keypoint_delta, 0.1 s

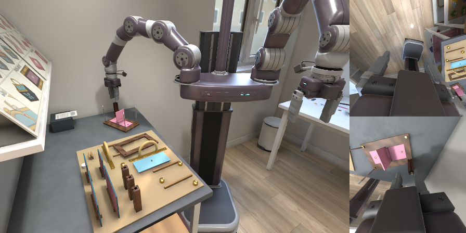R -376 421 1088, -1 100 0, -84 0 54, 34. L 417 253 503, 0 100 0, -100 0 -1, 94. Base. Camera 578, 1 45 89, 100 -1 0

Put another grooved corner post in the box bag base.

R512487462502499497504501500 L500500500499500499499500499 B500500500
